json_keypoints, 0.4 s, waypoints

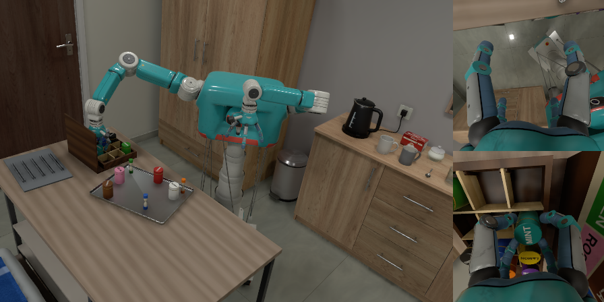R 303 -653 70, 0 1 -100, 12 -99 -1, 52, tips 0 -32 123, 33 0 124, 0 33 124, -32 0 123. L 418 31 308, 0 0 -100, 0 -100 0, 126, tips 0 73 123, 73 0 123, 0 -73 123, -73 0 123. Base. Camera 1819 7 1071, -86 -3 -51, -10 99 12
{"right": {"points": [302.7, -654.0, 189.7, 298.8, -617.2, 70.1, 307.4, -688.4, 69.4], "thumb": [0.0, -32.4, 123.2], "index": [32.6, 0.0, 123.5], "middle": [0.0, 32.7, 123.6], "ring": [-31.9, 0.0, 123.3]}, "left": {"points": [417.8, 30.7, 428.4, 417.6, -42.3, 308.4, 417.6, 103.8, 308.4], "thumb": [0.0, 72.7, 123.1], "index": [72.8, 0.0, 123.1], "middle": [0.0, -72.8, 123.1], "ring": [-72.8, 0.0, 123.1]}, "base": [0.0, 0.0, 0.000]}

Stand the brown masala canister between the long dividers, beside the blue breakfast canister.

{"right": {"points": [306.8, -639.2, 236.5, 302.0, -603.3, 116.6, 310.7, -674.7, 116.5], "thumb": [0.0, -33.3, 123.2], "index": [32.9, 0.0, 123.5], "middle": [0.0, 33.0, 123.5], "ring": [-33.7, 0.0, 123.3]}, "left": {"points": [417.7, 30.8, 428.5, 417.4, -42.2, 308.5, 417.4, 103.9, 308.5]}, "base": [-0.1, 0.0, 0.000]}
